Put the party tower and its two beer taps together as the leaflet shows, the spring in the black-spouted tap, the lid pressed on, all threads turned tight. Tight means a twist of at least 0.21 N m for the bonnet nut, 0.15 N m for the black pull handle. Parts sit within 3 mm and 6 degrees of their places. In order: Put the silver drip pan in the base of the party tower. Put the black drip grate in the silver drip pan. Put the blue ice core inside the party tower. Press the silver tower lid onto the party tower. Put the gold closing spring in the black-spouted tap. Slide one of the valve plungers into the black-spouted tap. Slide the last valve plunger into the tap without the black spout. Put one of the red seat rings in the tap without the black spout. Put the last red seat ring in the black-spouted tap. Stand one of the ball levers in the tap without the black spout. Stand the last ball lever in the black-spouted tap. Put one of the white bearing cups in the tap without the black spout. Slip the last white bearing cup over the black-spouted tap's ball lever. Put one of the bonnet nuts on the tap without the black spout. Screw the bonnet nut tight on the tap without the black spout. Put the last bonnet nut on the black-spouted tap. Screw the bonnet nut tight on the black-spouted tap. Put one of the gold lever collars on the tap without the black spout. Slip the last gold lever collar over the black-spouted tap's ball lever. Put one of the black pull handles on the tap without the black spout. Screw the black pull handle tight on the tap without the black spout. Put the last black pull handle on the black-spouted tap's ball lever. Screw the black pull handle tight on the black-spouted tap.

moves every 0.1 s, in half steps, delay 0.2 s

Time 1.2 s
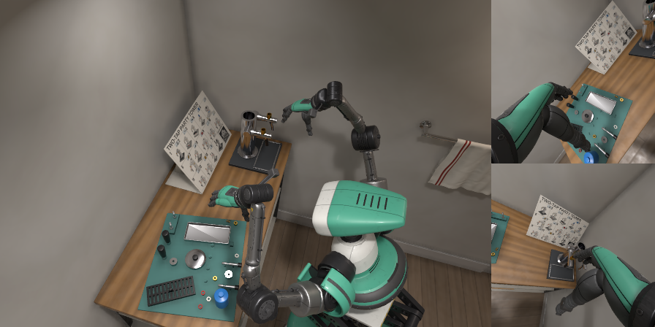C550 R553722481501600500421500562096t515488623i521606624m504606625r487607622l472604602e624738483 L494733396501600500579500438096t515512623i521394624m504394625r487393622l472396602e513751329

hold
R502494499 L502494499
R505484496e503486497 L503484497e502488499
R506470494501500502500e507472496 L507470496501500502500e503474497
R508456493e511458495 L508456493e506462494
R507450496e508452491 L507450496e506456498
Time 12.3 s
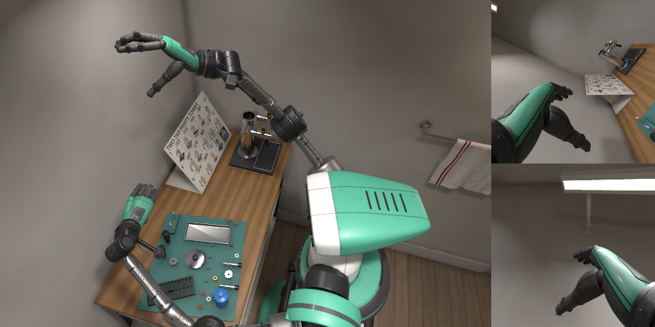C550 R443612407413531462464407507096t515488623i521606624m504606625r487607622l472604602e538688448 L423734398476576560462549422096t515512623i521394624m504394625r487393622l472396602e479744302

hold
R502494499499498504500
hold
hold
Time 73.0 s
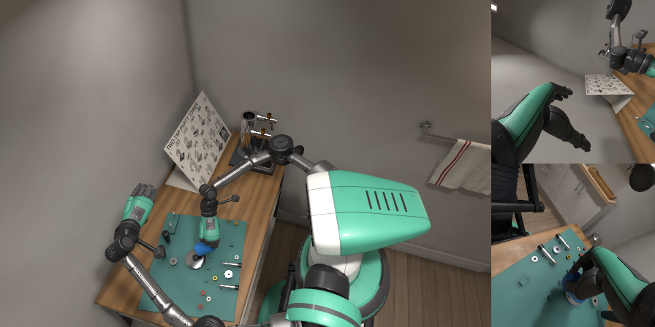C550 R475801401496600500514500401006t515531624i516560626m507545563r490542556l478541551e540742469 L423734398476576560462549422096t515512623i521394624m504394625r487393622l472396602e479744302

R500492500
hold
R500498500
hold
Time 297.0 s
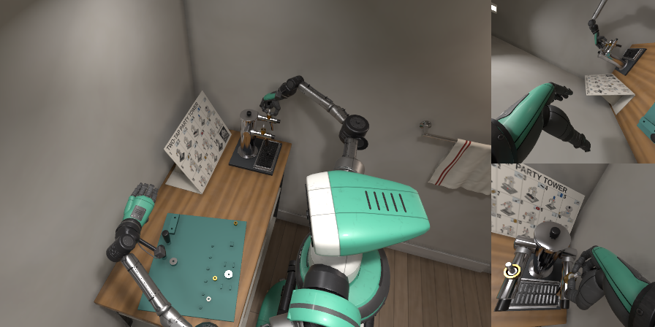C550 R533769550498599483420508560005t518531607i518559608m506544563r490543557l478542551e609727482 L423734398476576560461549422096t515512623i521394624m504394625r487393622l472396602e479737298

Rm500500506r500498506l500499503
Ri500502500m500500506r500500504l501498505
Rr500500502
R502488499m500500503r500500502
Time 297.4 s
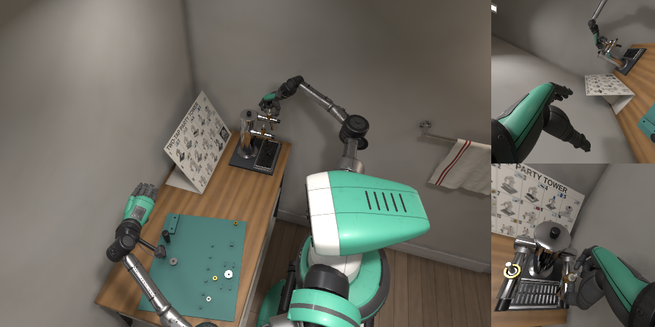C550 R533769550498599483420508560015t517525607i517568607m506544570r490541562l478540555e609727482 L424734398476576560461549422096t515512623i521394624m504394625r487393622l472396602e479737298

R502470499l500500502
R499452498m500500501
R497446490r500499501
R489454472500498500500
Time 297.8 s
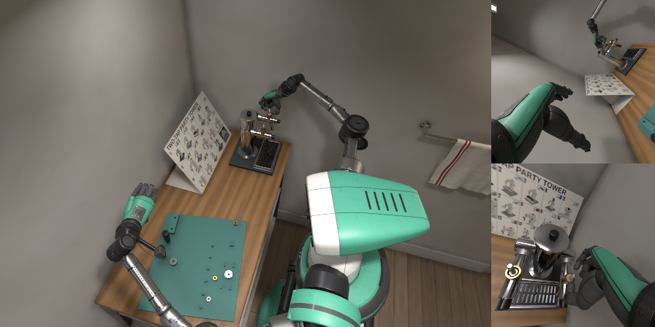C550 R533765550498599483420508560015t517525607i517568607m506544574r490541565l479539559e609727482 L424734398476576560461549422096t515512623i521394624m504394625r487393622l472396602e479737298

R480468443502494499500r500499501
R470482417502490499500
R465492400502490499500
R461500393503490501500e536488482
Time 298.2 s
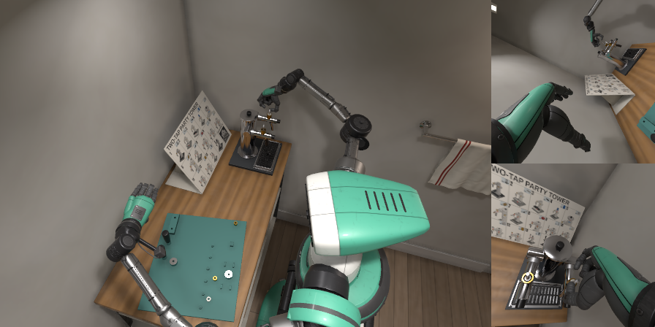C550 R530757542498599484419508558015t517525607i517568607m506544574r490540566l478539560e610725481 L423735398476576560461549422096t515512623i521394624m504394625r487393622l472396602e479737298

R460506391503490501500e526494488
R460510391501488502500
R460514391501488502500
R458518392500488500500
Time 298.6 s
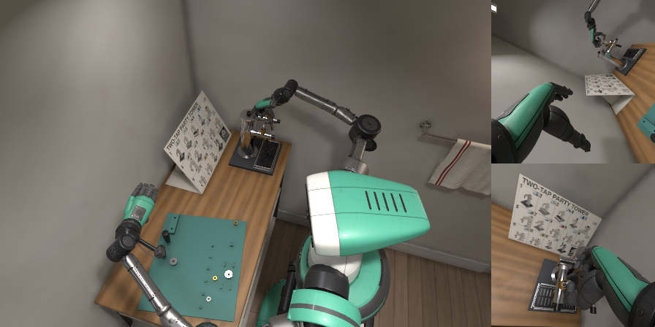C550 R522757521499599487415506552015t517525607i517568607m506544574r490540566l478539560e617723478 L424734398476576560461549422096t515512623i521394624m504394625r487393622l472396602e479737298

R459520393502490499500
R459526395503490501500
R459530395501490502500
R459534395501488502500
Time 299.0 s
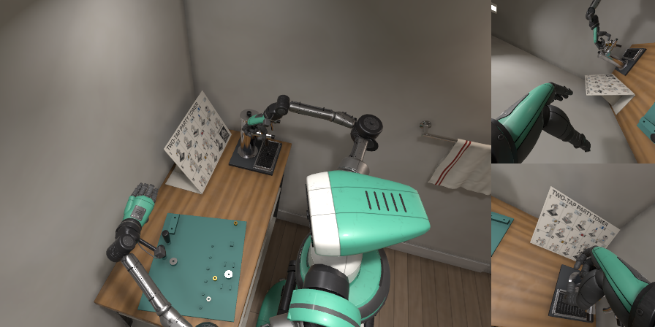C550 R514761498500599488411505546015t517525607i517568607m506544574r490540566l478539560e618722477 L424734398476576560461549422096t515512623i521394624m504394625r487393622l472396602e479737298

R458538398503488501500
R459542400503490501500
R459544400502490499500
R459546402502490499500
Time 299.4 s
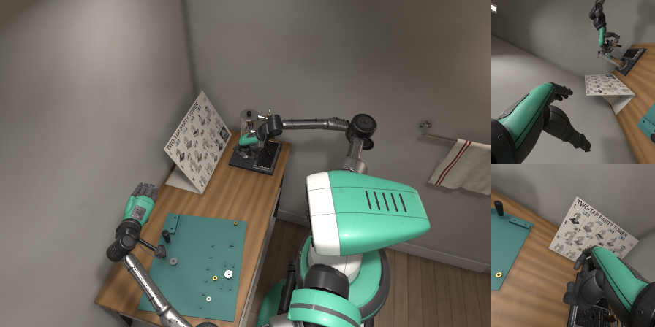C550 R505768477500599490408504538015t517525607i517568607m506544574r490540566l478539560e614723479 L424734398476576560461549422096t515512623i521394624m504394625r487393622l472396602e479737298

R460550404503488501500
R462552403503490501500
R462552403503490501500
R462552403503490501500
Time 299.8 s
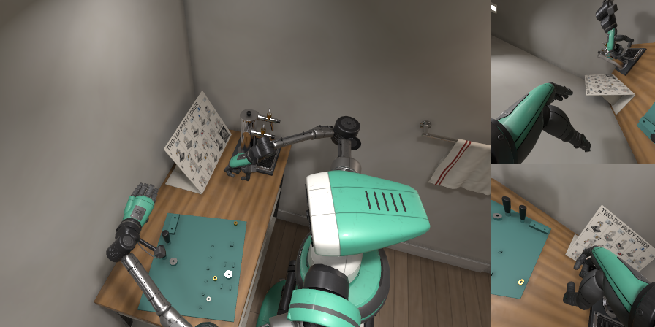C550 R497778457501600491405503531015t517525607i517568607m506544574r490540566l478539560e602730484 L423734398476576560461549422096t515512623i521394624m504394625r487393622l472396602e479737298

R464552402503488501500e415558497
R467552401503488501500e413554489
R469550401503490501500
R471550398503490501500
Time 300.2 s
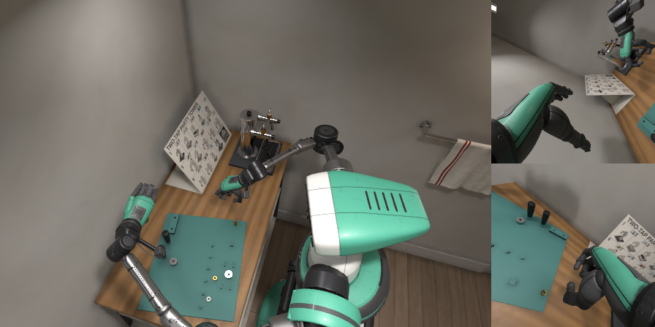C550 R490788440501600493403503525015t517525607i517568607m506544574r490540566l478539560e585743485 L423734398476576560462549422096t515512623i521394624m504394625r487393622l472396602e479737298

R470546396503490501500
R474546397503490501500
R476544396503490501500e422548451
R478544394503488501500e424544444
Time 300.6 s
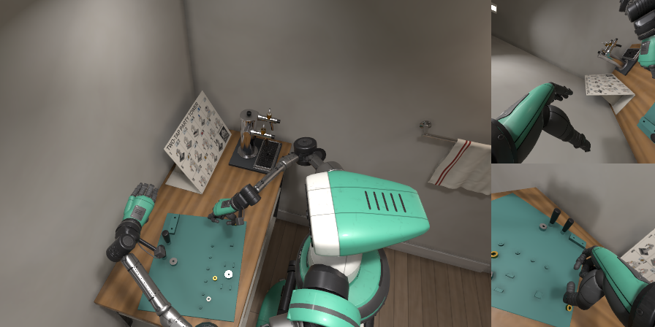C550 R483799417501600495401501517015t517525607i517568607m506544574r490540566l478539560e567755480 L423734398476576560462549422096t515512623i521394624m504394625r487393622l472396602e479737298

R480542393503490501500e429542438
R483542392503490501500e433542433
R485540391503490501500e438536429
R487540391503488501500
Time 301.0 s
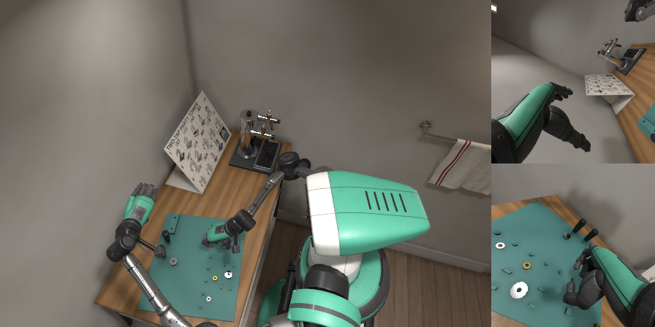C550 R479807398501600497401501510015t517525607i517568607m506544574r490540566l478539560e551765468 L424734398476576560461549422096t515512623i521394624m504394625r487393622l472396602e479737298

R487538391503490501500
R490536394501490502500
R493530395501490502500e461518420
R496524413500492500500e469510432
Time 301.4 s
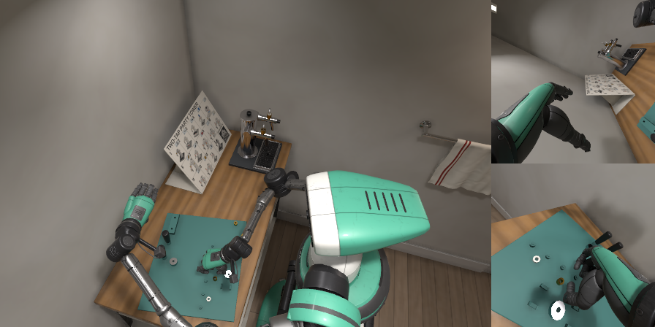C550 R475816373500600499400501502015t517525607i517568607m506544574r490540566l478539560e538772452 L423734398476576560461549422096t515512623i521394624m504394625r487393622l472396602e479737298

R498516440500494500500
R500510466500496500500
R501504483
R500502494
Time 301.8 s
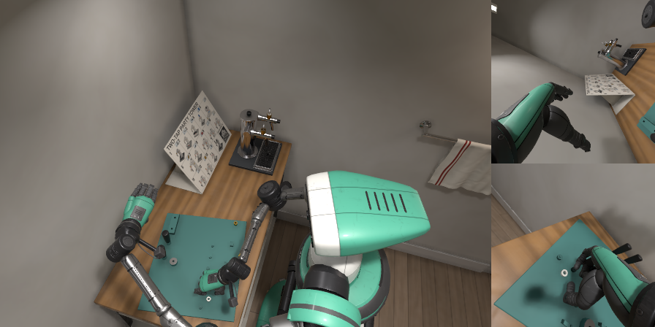C550 R474821357501600500400501497015t517525607i517568607m506544574r490540566l478539560e532775438 L423735398476576560461549422096t515512623i521394624m504394625r487393622l472396602e479737298

hold
hold
hold
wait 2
R491512499
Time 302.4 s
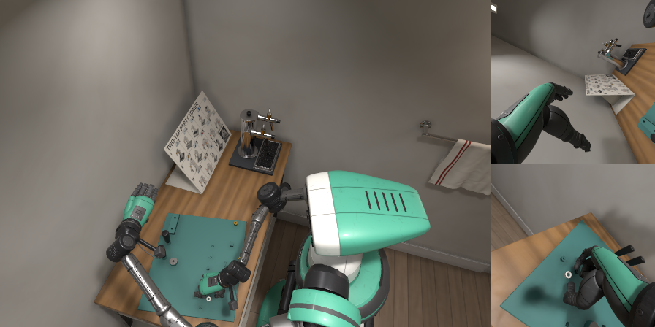C550 R474822355500600500400500496015t517525607i517568607m506544574r490540566l478539560e531775436 L423734398476576560461549422096t515512623i521394624m504394625r487393622l472396602e479737298

R483524499
R485528500
R494522500
R498514501
R500506500
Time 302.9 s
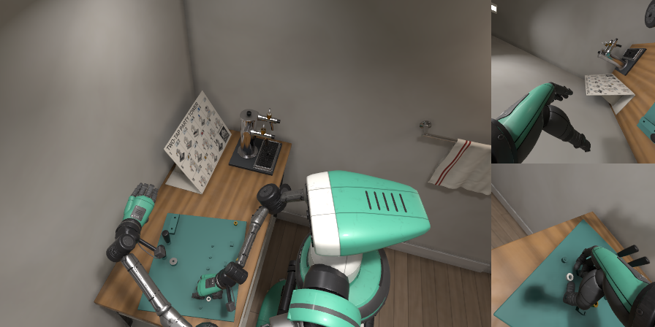C550 R472825355501600500400501496015t517525607i517568607m506544574r490540566l478539560e531776435 L423735398476576560461549422096t515512623i521394624m504394625r487393622l472396602e479737298

hold
hold
R500500500
hold
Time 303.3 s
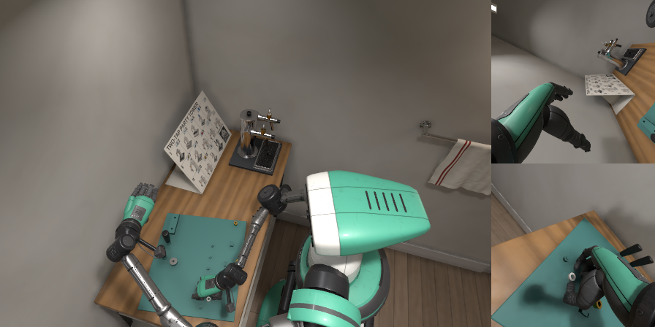C550 R471827355500600500400500496015t517525607i517568607m506544574r490540566l478539560e532777435 L423734398476576560461549422096t515512623i521394624m504394625r487393622l472396602e479737298

hold
Rt500505499i500495500
hold
R500500500
Rt501502500i501495500
Ri501495500
Rt500502500
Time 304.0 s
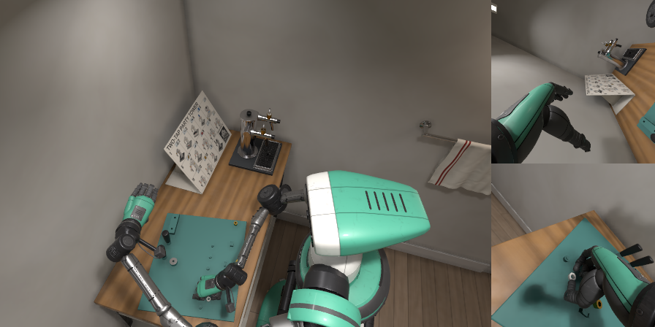C550 R471828355500600500400500496009t517530606i518564608m506544574r490540566l478539560e532777435 L423734398476576560461549422096t515512623i521394624m504394625r487393622l472396602e479737298

Rt500503500i500495500
Rt500504500i500495500
Rt500501500i499500500
Rt500502498i500498498m500500499r500500499l500500499
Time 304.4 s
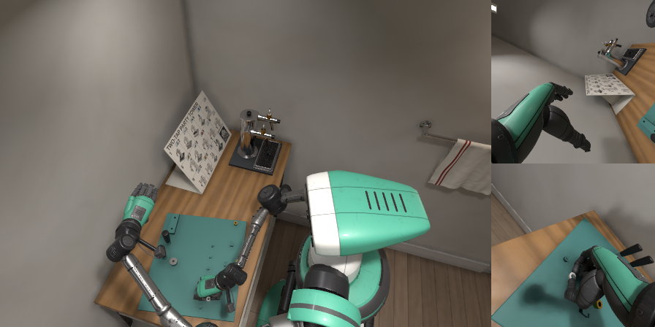C550 R471828355500600500400500496004t517532606i519559608m506544574r490540566l478539560e532777435 L423734398476576560461549422096t515512623i521394624m504394625r487393622l472396602e479737298

Rt501503498i501496497m500500497r500500497l501500497
Ri501496498
R500492500t500504499i501494498m500500497r500500497
R500480500m500500497r500500497l501500498
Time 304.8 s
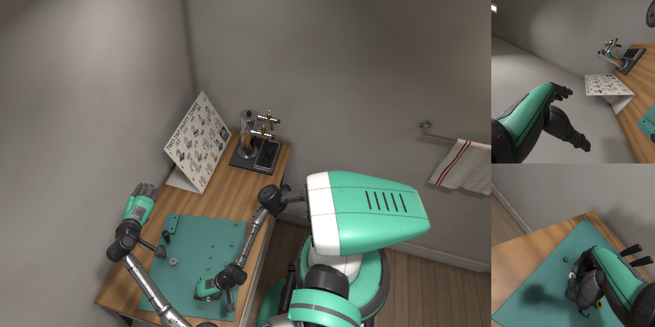C550 R471827355500600500400500496003t517533606i518559608m506544574r490540565l478539559e532777435 L424734398476576560461549422096t515512623i521394624m504394625r487393622l472396602e479737298

R500472500t500504498m500500497l500500498
R500470500i501495497m500500497r500500497l500500498
R500478500m500500497r500500497l500500498
hold
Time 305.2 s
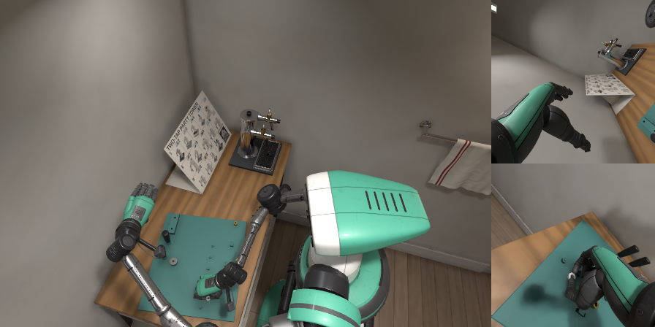C550 R471824355500600500400500496003t518532607i518558608m506544569r490540561l479539556e531776435 L423735398476576560461549422096t515512623i521394624m504394625r487393622l472396602e479737298

Rm500500497r500501498l500501498
hold
hold
R503490522m500501499r500501499l500501499e501490523
R505480549
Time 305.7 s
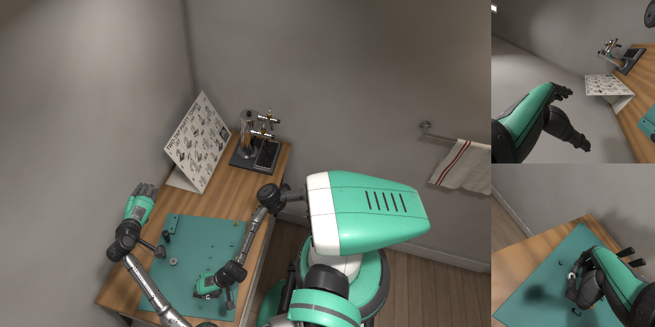C550 R471822355500600500400500496003t518532607i518558608m507544565r490540558l479540553e531775435 L423734398476576560461549422096t515512623i521394624m504394625r487393622l472396602e479737298

R507470577500502500500
R511462595500504500500r499502499
R513458605
R514456607500502500500e546466586
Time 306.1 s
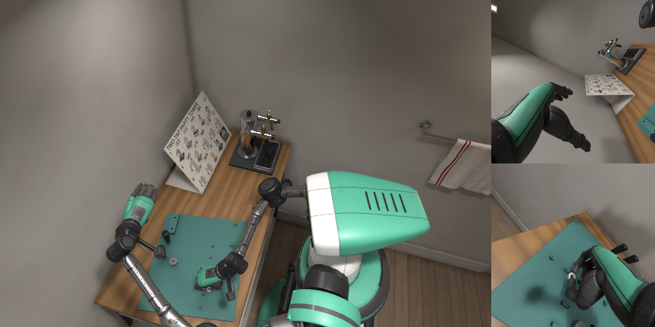C550 R472818364500600500400500497004t518532607i518558608m506545564r490541557l478541552e533773443 L423735398476576560462549422096t515512623i521394624m504394625r487393622l472396602e479737298

R516456606502502499500e549460583
R518454605502504499500e556458579
R522452604
R524452604500504500500
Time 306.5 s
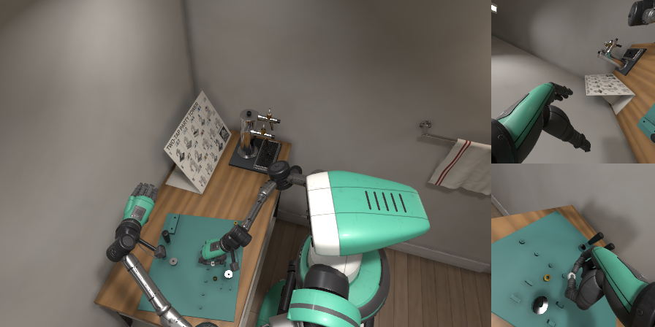C550 R475810386500600500400500499004t518532607i518558608m506545564r490543556l478541552e543767461 L423734398476576560461549422096t515512623i521394624m504394625r487393622l472396602e479737298

R526452605
R526452605499504498500
R527452602
R529450600
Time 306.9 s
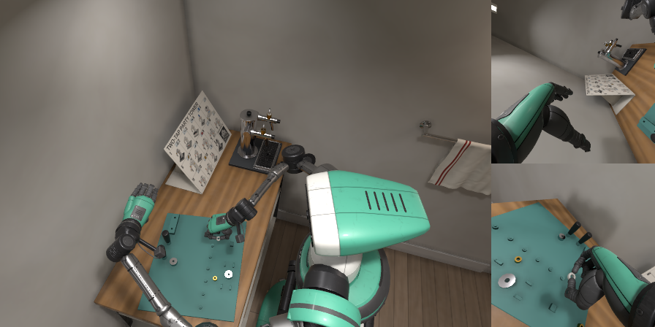C550 R480800407499600500400499501004t518532607i518558608m506545564r490543556l478541552e557759475 L423734398476576560461549422096t515512623i521394624m504394625r487393622l472396602e479737298

R531450601502502499500
R531448601502504499500
R533450601500504500500
R535448598
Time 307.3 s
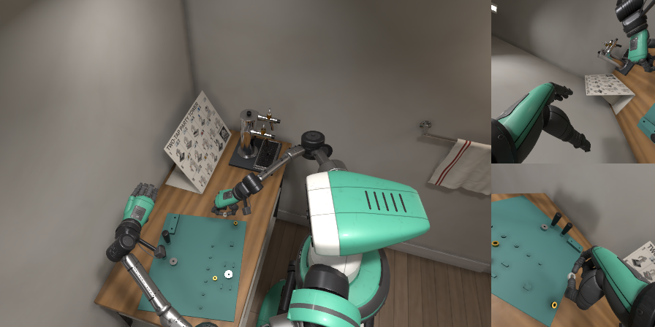C550 R485791425500600500400500503004t518532607i518558608m506545564r490543556l478541552e576748484 L423735398476576560461549422096t515512623i521394624m504394625r487393622l472396602e479737298

R536448598499504498500
R536448598
R536448598500504500500
R536448598
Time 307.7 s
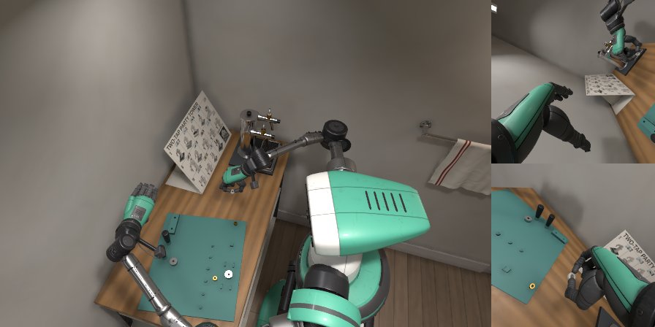C550 R493779448500600500400500506004t518532607i518558608m506545564r490543556l478541552e594735485 L424734398476576560461549422096t515512623i521394624m504394625r487393622l472396602e479737298

R539448599500504500500e559470482
R539448599
R538450597
R540454596501502497500
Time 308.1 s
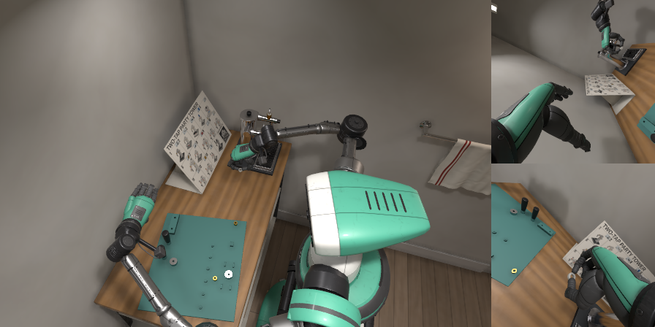C550 R501769469500600500400500508004t518532607i518558608m506545564r490543556l478541552e609726482 L424734398476576560461549422096t515512623i521394624m504394625r487393622l472396602e479737298

R541454598501504497500
R541454600500504500500
R542458602500504500500
R544464602
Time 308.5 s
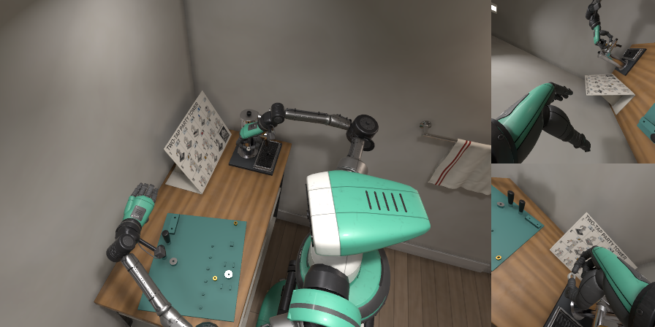C550 R509759489500600500400500510004t518532607i518558608m506545564r490543556l478541552e616724479 L423735398476576560461549422096t515512623i521394624m504394625r487393622l472396602e479737298

R546472601500504500500
R545482599
R541500586
R535518565501502497500
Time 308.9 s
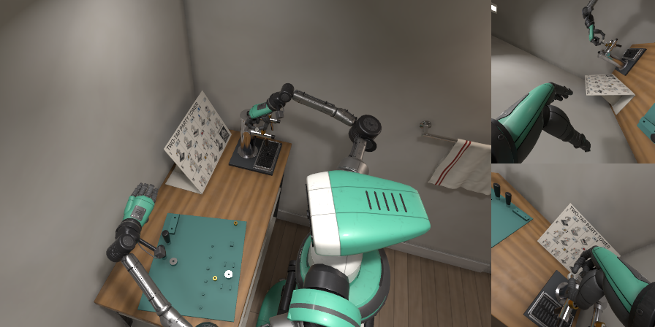C550 R517752507500600500401500512004t518532607i518558608m506545564r490543556l478541552e618723478 L424734398476576560461549422096t515512623i521394624m504394625r487393622l472396602e479737298

R519528536
R509526514
R501520502
R499510498
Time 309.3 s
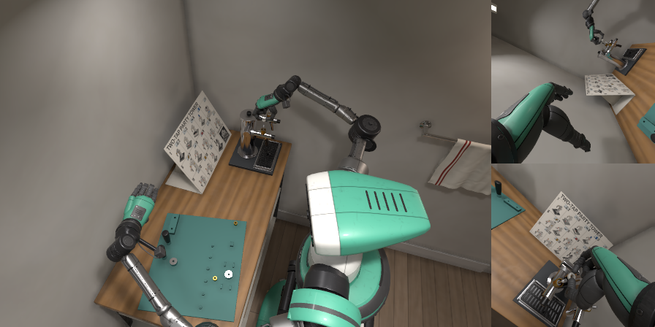C550 R525754524500600499401500514004t518532607i518558608m506545564r490543556l478541552e617723478 L424734398476576560461549422096t515512623i521394624m504394625r487393622l472396602e479737298

R499504498
hold
hold
R500500500
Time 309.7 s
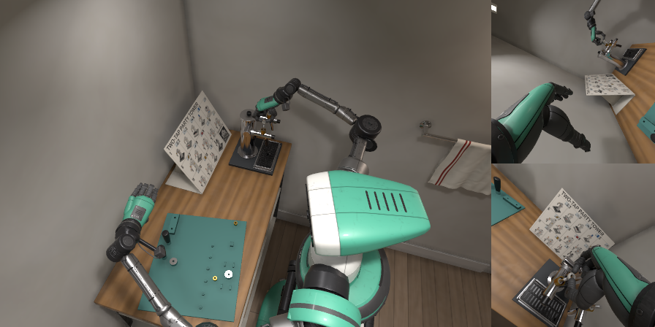C550 R525757524500600500401500514004t518532607i518558608m506545564r490543556l478541552e618723478 L423734398476576560461549422096t515512623i521394624m504394625r487393622l472396602e479737298

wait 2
R500504500t499504497i501495498
R502510499
R502510499
R500508500
R499506498
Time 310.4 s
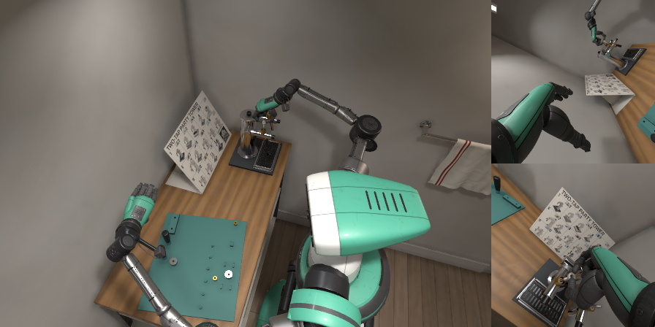C550 R525758524500600500401500514004t517533607i519558609m506545564r490543556l478541552e618723478 L423734398476576560461549422096t515512623i521394624m504394625r487393622l472396602e479737298

R499508498
R500510500
R500514500
R500518500
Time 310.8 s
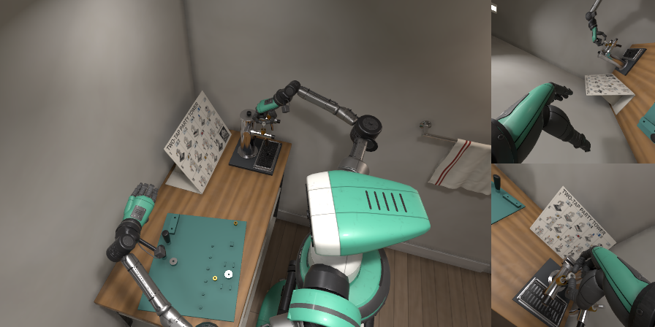C550 R525759524500600500401500514003t517533607i519559609m506545564r490543556l478541552e618723477 L424734398476576560461549422096t515512623i521394624m504394625r487393622l472396602e479737298

R502524499
R502526499
R502524499
R500518500
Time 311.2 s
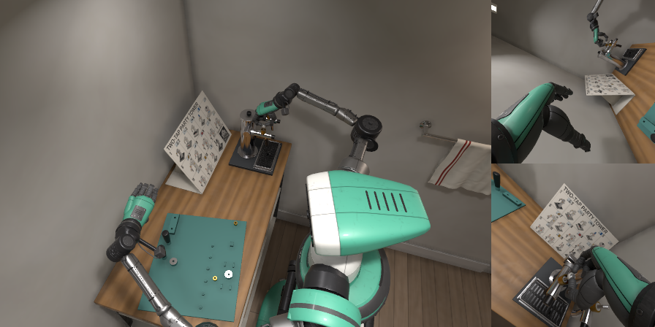C550 R525762524500600500401500514003t517533607i519559609m506545564r490543556l478541552e619723477 L424734398476576560461549422096t515512623i521394624m504394625r487393622l472396602e479737298

R500512500
R498506501
R498504501
hold
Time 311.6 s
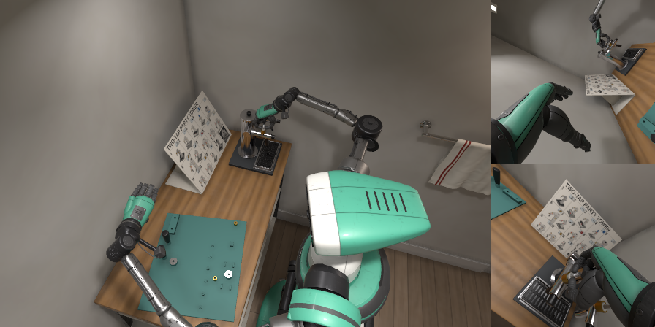C550 R525767524500600500401500514003t517533607i519559609m506545564r490543556l478541552e619723477 L424734398476576560461549422096t515512623i521394624m504394625r487393622l472396602e479737298

R499500498
R501500497
R504500499
R503500501
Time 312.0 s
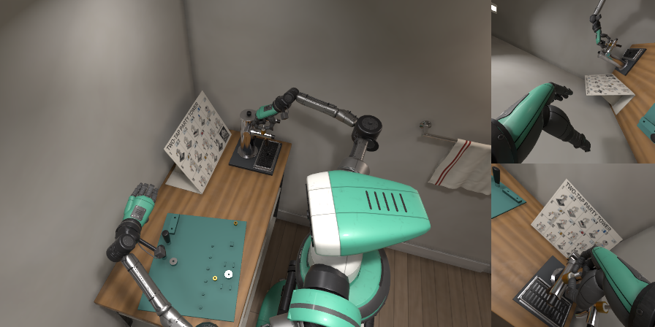C550 R525768524500600500401500514003t517533607i519559609m506545564r490543556l478541552e619723477 L424734398476576560461549422096t515512623i521394624m504394625r487393622l472396602e479737298

R501500502
R499500503
R498500501
hold
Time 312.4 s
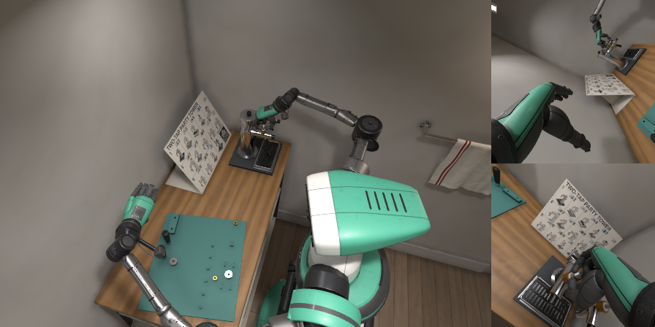C550 R525768524500600500401500514003t517533606i519559609m506545564r490543556l478541552e619723477 L423734398476576560461549422096t515512623i521394624m504394625r487393622l472396602e479737298

R500502500
R502502499
hold
hold
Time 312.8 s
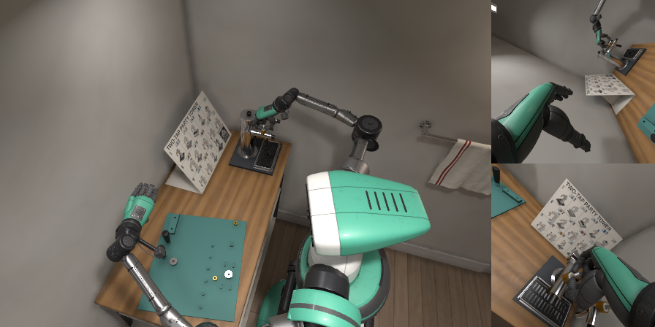C550 R525768524500600500401500514003t517533606i519559609m506545564r490543556l478541552e619723477 L424734398476576560461549422096t515512623i521394624m504394625r487393622l472396602e479737298

hold
Rt500502499i500497498
Rt500499500i500499500
Ri500501500
Rt500498500i500502500
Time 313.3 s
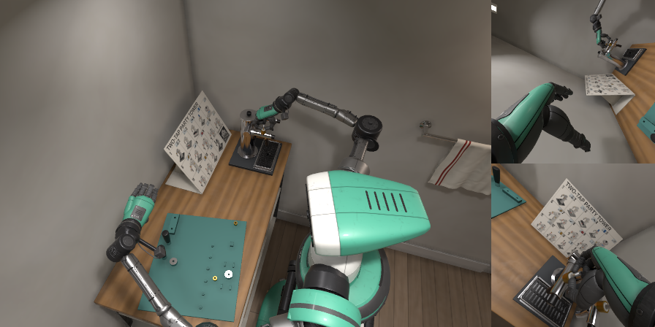C550 R525769524500600500401500514003t517533607i518559609m506545564r490543556l478541552e619723477 L423734398476576560461549422096t515512623i521394624m504394625r487393622l472396602e479737298

Rt500497500i500503500
Rt500497500i500504500
Rt500493500i499511500m500499504r500499502l500500502
Rt500495500i498511499m500499507r501497504l500500503
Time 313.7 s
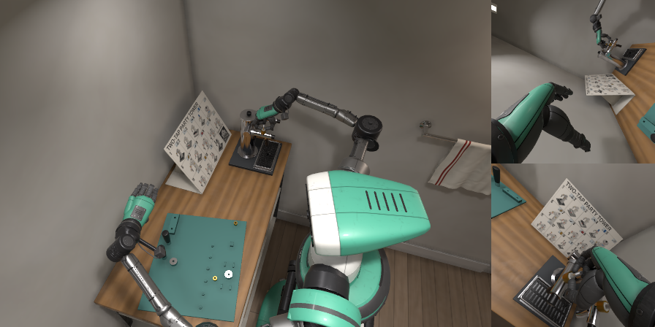C550 R525769524500600500401500514007t517530606i518560608m506545564r490543556l478541552e619723477 L424734398476576560461549422096t515512623i521394624m504394625r487393622l472396602e479737298

Rt500497500i499506499m500499507r500498506l500499503
Ri499500500m500500506r500499503l500499502
R500490500i500498500r500500502l501498504
R500476500r500500502
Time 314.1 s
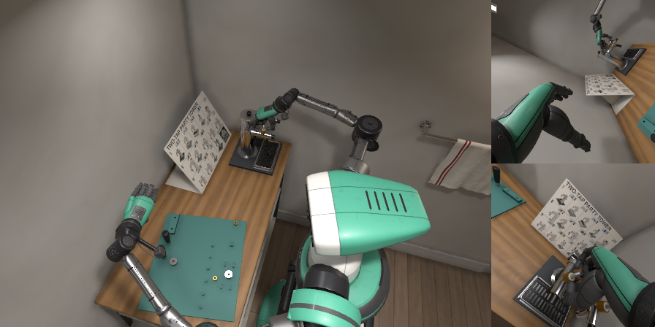C550 R525769524500600500401500514017t517525606i517570607m506543571r490540561l478541555e619723477 L423734398476576560461549422096t515512623i521394624m504394625r487393622l472396602e479737298

R499462498m500500501
R499454498r500500502l500500502
R500456500r500500502e495510504
R500464500r500500502e498508501
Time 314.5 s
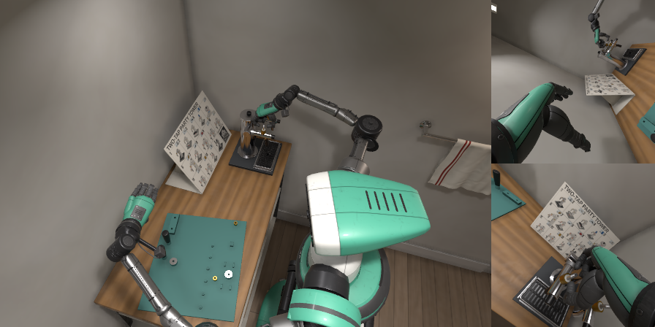C550 R525765524500600500401500514016t517525606i517569608m506544573r490540563l479539558e619723477 L424734398476576560461549422096t515512623i521394624m504394625r487393622l472396602e479737298

R500478500
R502490499r500500501
R500496500
hold
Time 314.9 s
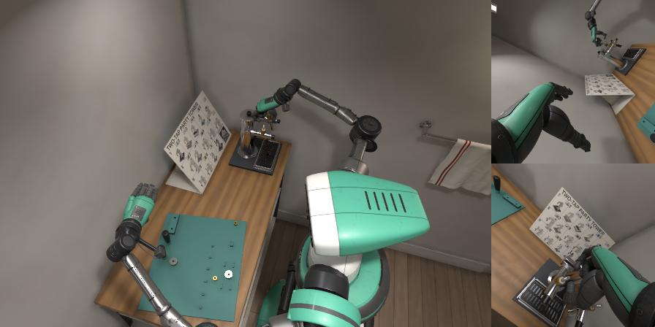C550 R525757524500600500401500514016t517525606i517569608m506544574r490540565l478539559e618724477 L423735398476576560462549422096t515512623i521394624m504394625r487393622l472396602e479738298

hold
Rt500499501i500501502m500500501
Rt501494509i500508511m499501512
Rt500481516i501522517m498514535
Rt500470516i504531514m499537547
Rt500471508i505524506m501558538
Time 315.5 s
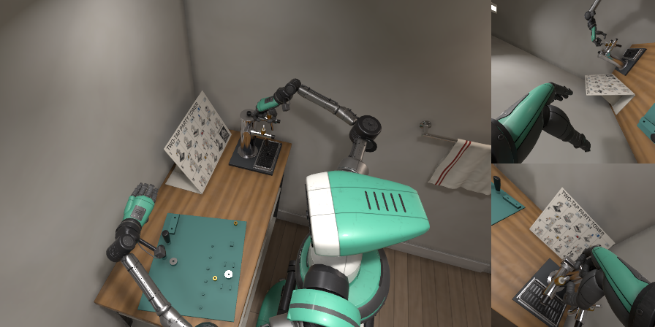C550 R525757524500600500401500514016t517525607i517569609m506543574r490540566l478539559e618724478 L424734398476576560461549422096t515512623i521394624m504394625r487393622l472396602e479737298

Rt498480500i506512500m502544518
Rt498491498i504506498m501528502
Ri502504499m500512499
hold
